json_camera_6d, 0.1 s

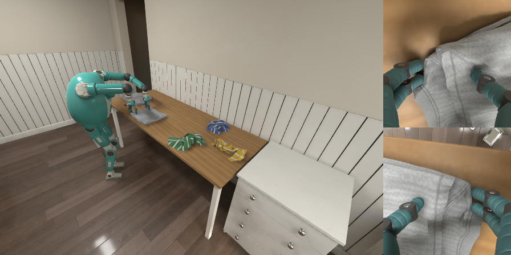R -659 -168 1822, 11 90 42, -81 -16 56, 66, tips 0 -42 146, 12 41 147, -12 41 147. L -528 -232 1936, 5 93 37, 51 29 -81, 66, tips 0 42 145, 12 -41 146, -12 -41 146. Base. Camera 1666, 5 -85 -52
{"right": {"position": [-0.659, -0.168, 1.822], "rotation": [-0.571, 0.403, -0.715, -0.814, -0.162, 0.558], "gripper": 0.066, "thumb": [0.000, -0.042, 0.146], "index": [0.012, 0.041, 0.147], "middle": [-0.012, 0.041, 0.147]}, "left": {"position": [-0.528, -0.232, 1.936], "rotation": [0.860, -0.229, 0.456, 0.508, 0.292, -0.810], "gripper": 0.066, "thumb": [0.000, 0.042, 0.145], "index": [0.012, -0.041, 0.146], "middle": [-0.012, -0.041, 0.146]}, "base": [0.000, 0.000, 0.000]}

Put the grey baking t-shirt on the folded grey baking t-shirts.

{"right": {"position": [-0.658, -0.165, 1.823], "rotation": [-0.571, 0.403, -0.715, -0.813, -0.162, 0.558], "gripper": 0.066, "thumb": [0.000, -0.042, 0.146], "index": [0.012, 0.041, 0.147], "middle": [-0.012, 0.041, 0.147]}, "left": {"position": [-0.528, -0.228, 1.938], "rotation": [0.860, -0.230, 0.456, 0.508, 0.292, -0.810], "gripper": 0.066, "thumb": [0.000, 0.042, 0.145], "index": [0.012, -0.041, 0.146], "middle": [-0.012, -0.041, 0.146]}, "base": [0.000, 0.000, 0.000]}
